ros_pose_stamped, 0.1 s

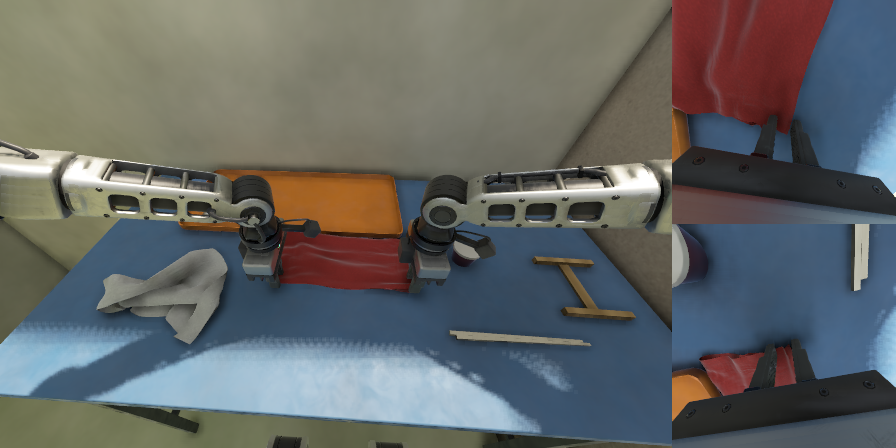R 407 -142 19, 0 0 -100, -100 1 0, 22. L 409 141 13, 3 0 -100, -100 1 -3, 20. Base. Camera 121 3 464, 70 3 -71, 4 -100 0
right_pose: {position: {x: 0.4071, y: -0.1418, z: 0.0193}, orientation: {x: 0.702, y: -0.712, z: 0.000, w: 0.001}}
right_gripper: {position: 0.0217}
left_pose: {position: {x: 0.4093, y: 0.1407, z: 0.0131}, orientation: {x: -0.702, y: 0.712, z: -0.010, w: 0.009}}
left_gripper: {position: 0.0204}
base: {forward: 0.0000, left: 0.0000, turn_left: 0.000}

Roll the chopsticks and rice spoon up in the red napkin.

right_pose: {position: {x: 0.4069, y: -0.1416, z: 0.0146}, orientation: {x: 0.702, y: -0.712, z: -0.001, w: 0.001}}
left_pose: {position: {x: 0.4089, y: 0.1411, z: 0.0104}, orientation: {x: -0.702, y: 0.712, z: -0.008, w: 0.007}}
left_gripper: {position: 0.0205}
base: {forward: -0.0001, left: 0.0000, turn_left: 0.000}
